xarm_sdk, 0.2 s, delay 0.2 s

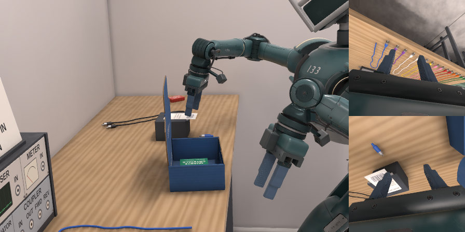R 445 -281 131, 22 -6 -97, 30 96 1, 73. L 297 421 152, 41 7 -91, -19 98 -1, 51. Base. Camera 430 1413 595, 4 -96 -28, -100 -3 -5
right.set_servo_cartesian([445.4, -281.3, 130.5, 179.6, 13.1, 162.7])
right.set_gripper_position(568)
left.set_servo_cartesian([296.6, 420.7, 152.3, -179.5, 24.7, -168.9])
left.set_gripper_position(393)
base.move(0.0, 0.0, 0.0)

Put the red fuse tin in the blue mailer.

right.set_servo_cartesian([449.0, -409.8, 132.5, 179.8, 15.1, 150.6])
right.set_gripper_position(591)
left.set_servo_cartesian([296.6, 420.7, 152.4, -179.6, 24.6, -168.9])
base.move(0.0, -0.1, 0.0)
